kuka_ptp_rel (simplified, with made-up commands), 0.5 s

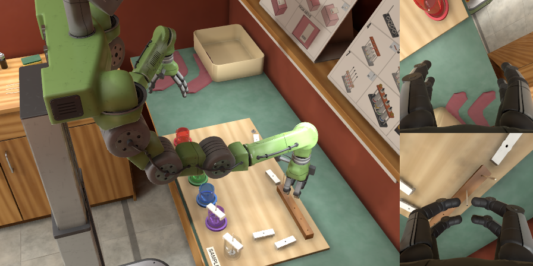R joints -5 31 31 32 143 114 103, 637 -147 90, 0 1 -100, 71 70 0, 17, tips 18 -17 130, 18 16 131, -18 16 131, -18 -16 130. L joints 47 -26 80 57 123 145 46, 344 475 162, 0 0 -100, -87 50 0, 126, tips 18 74 147, 18 -74 146, -18 -74 147, -18 74 147. Torso joints 831. Base. Camera 13 -1109 1301, 21 73 -65, 96 -30 -2

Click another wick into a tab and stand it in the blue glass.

R: PTP_REL {A1 -0.12, A2 0.29, A3 -0.43, A4 -0.11, A5 0.18, A6 -0.36, A7 0.31}
R: GRIP(16.8)
